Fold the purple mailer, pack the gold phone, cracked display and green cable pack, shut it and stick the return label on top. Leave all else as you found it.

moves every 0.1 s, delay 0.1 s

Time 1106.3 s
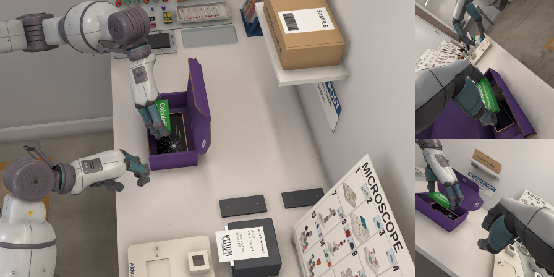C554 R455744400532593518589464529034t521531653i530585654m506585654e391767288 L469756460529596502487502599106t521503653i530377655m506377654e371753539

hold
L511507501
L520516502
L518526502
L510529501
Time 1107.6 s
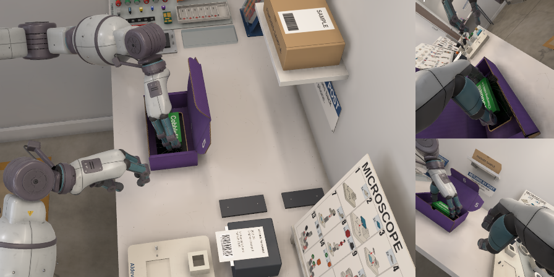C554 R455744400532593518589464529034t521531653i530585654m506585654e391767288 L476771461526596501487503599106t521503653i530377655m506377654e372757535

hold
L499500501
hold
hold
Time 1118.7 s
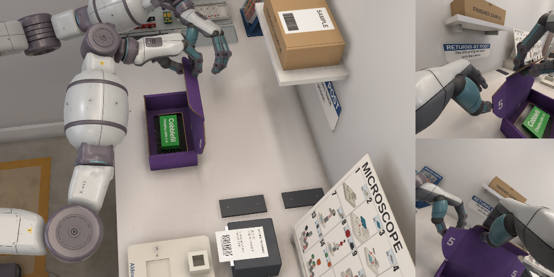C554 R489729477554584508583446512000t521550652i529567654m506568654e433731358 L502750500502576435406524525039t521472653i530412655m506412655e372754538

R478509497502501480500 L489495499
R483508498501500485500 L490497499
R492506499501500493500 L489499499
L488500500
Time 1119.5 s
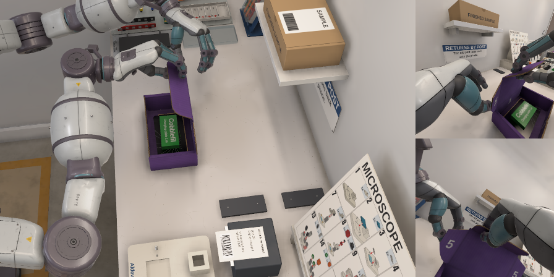C554 R482730476574567510566426509000t521550652i529567654m505568654e432736353 L491748498503576436406524525037t521469653i530412655m506412655e363757543

L487499491500500498500t500504501
L489499489500500497500
L491499487500500497500t502505501
Rt503524490 L493499486500500496500
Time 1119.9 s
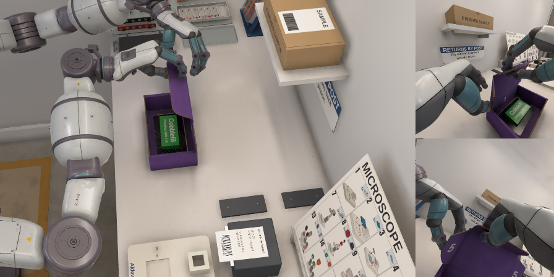C554 R482730476574567510566426509000t521550652i529567654m505568654e432736353 L486748494506577436407528525038t520470653i530412655m506412655e358758545

L496499486500500496500
L498499486500500496500
L501499486500500496500t503502500
L501499489500500497500t504501500
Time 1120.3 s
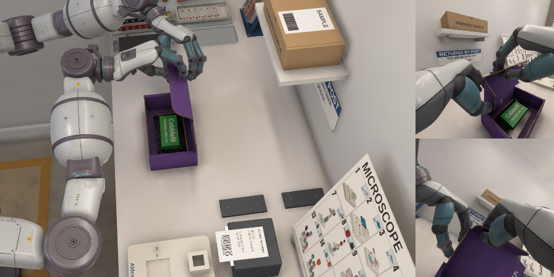C554 R482730476574567510566426509000t521550652i529567654m505568654e432736353 L485747489510577437409533525041t520474653i530412655m506412655e355761545

Lt504500500
Lt504499500
L500500500500500500500t503498500
Lt503497500
L502502498499497501500t501495500i500504500m500504500
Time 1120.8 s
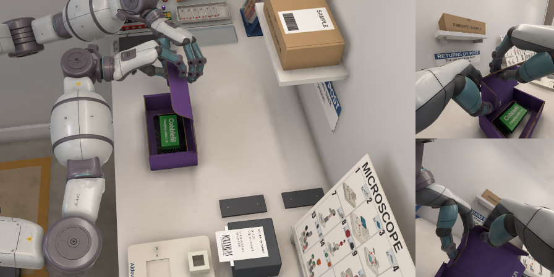C554 R482730476574567510566426509000t521550652i529567654m505568654e432736353 L485747487512577437410535525043t521475653i530412655m506412655e355762544

L504504495496492503500t500494500i500506500m500505500
L505506492494487507500i500506500m500505500
L506506491495484511500t499499500i500506500m500505500
L505505491497484512500i500506500m500505500
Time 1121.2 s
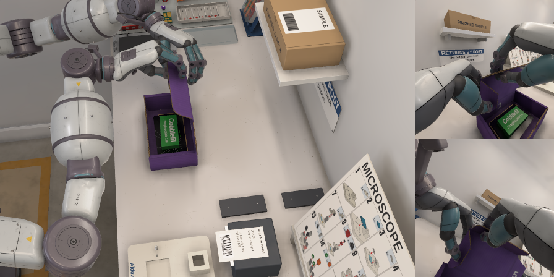C554 R482730476574567510566426509000t521550652i529567654m505568654e432736353 L486748485515574435406531514035t522472654i530417655m506417655e354763544

L505503493498488510500i500506500m500505500
L504502495498491508500i500506500m500505500
L504502496498491507500i500506500m500505500
L503502496499493505500i500506500m500505500
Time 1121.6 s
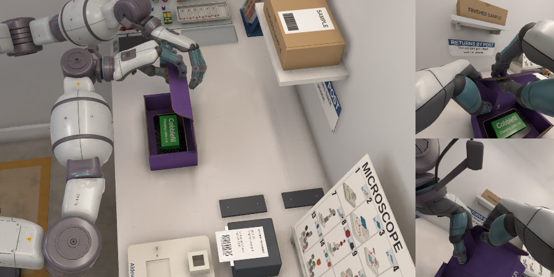C554 R482730476574567510566426509000t521550652i529567654m505568654e432736353 L488749482515574434401517496030t520473654i530424655m506423655e355762545

Li500506500m500505500
L502501499500499501500i500507500m500505500
Li500506500m500505500
L501501500i500502500m500505500
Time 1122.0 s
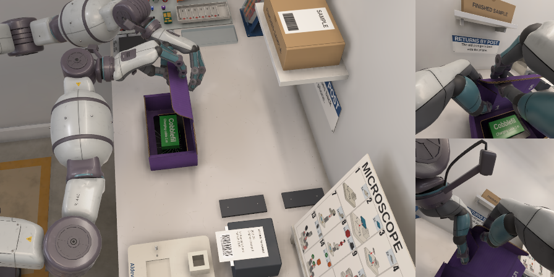C554 R482730476574567510566426509000t521550652i529567654m505568654e432736353 L489750481516574435401512490023t520473654i530431655m506429655e356762544

Li500501499m500505500
Lt502483497i500511496m500503498
Rt501512495i500490496m501494497 Lt503472493i499519493m500505496
Rt499500500i500499500m500499500 Lt504464489i499524489m500508494
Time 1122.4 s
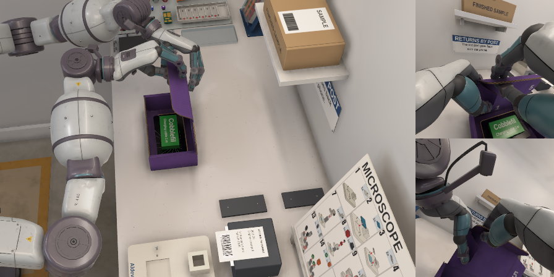C554 R482730476574567510566426509000t521550652i529567654m505568654e432736353 L489750481515574435401512490019t520472653i530433655m506434655e356762544

Rt500499500i500501500m500501500 Lt503475492i499524489m501508495
Lt502479493i499525489m501508497
Rt500500499i500501500m500501500
Ri500501500m500501500
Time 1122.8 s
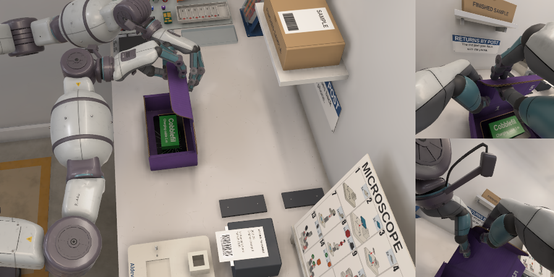C554 R481730476573567510567426509001t520547652i528569654m505569654e432736353 L489750481516574435401512489002t521458651i529436655m507437652e356762544

Rt500496500i500505500m500506500
Rt501490501i500511500m500511500
Rt501484501i501513500m500513500
Rt501486501i501513500m500512500
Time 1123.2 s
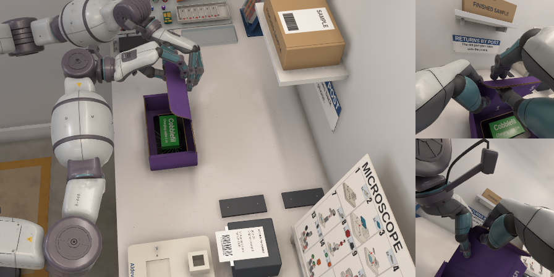C554 R482731476573567510567426509010t521543652i529574654m505575654e431737353 L489750481516574435401511489001t522460652i531438655m507438652e356762544

Rt500490500i501509500m500509500
Rt500495500
hold
hold
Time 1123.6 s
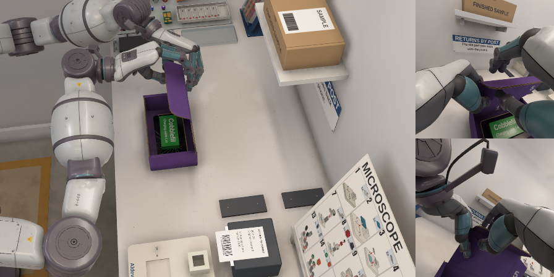C554 R482731476573567510567426509037t521529653i530587654m505587654e431737353 L489750481516574435401511489001t522460652i531438655m507438652e356762544

hold
hold
R494497499500500501500 Lt501477492
R482490498499500503500e501496503
R472484496499500504500e502493504
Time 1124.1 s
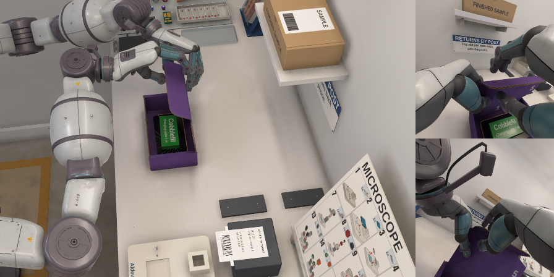C554 R480730475572568510568427509039t521528653i530587654m505588654e431737353 L489750481516574435401511489001t522460652i531438655m507438652e356762544

R468481494499500504500e502492504
R470483484500500505500e502495495
R475484468501499507500e500499479
R484488452502498511500e498502460
